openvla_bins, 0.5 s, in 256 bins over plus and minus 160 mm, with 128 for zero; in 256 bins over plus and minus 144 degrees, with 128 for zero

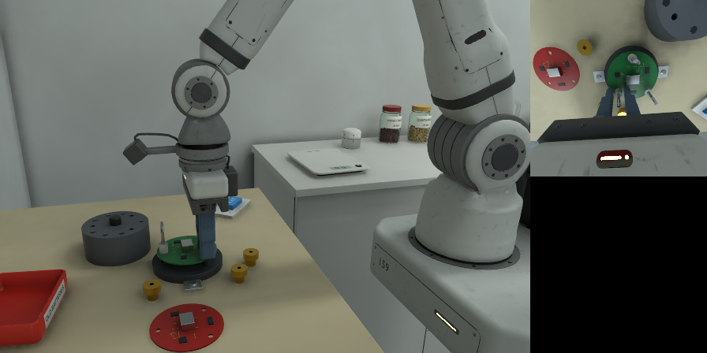R -85 99 637, -1 95 32, -28 -31 91, 19. Base. Camera 343, 1 -95 -32

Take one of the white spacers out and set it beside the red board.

128 121 126 128 128 128 16 128 128 128
